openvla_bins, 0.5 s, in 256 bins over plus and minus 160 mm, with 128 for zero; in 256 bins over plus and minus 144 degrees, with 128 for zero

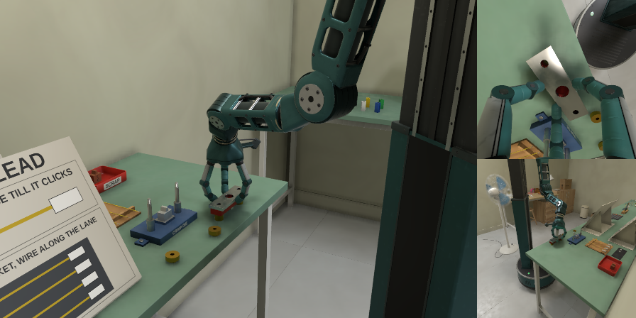R -34 89 1145, -1 94 34, 5 34 -94, 48, tips 0 -30 151, 32 18 153, -26 15 152. Base. Camera 514, 1 -94 -34

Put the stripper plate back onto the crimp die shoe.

103 85 96 128 128 128 56 128 128 128 128 128 128 128 129 128 128 128 128
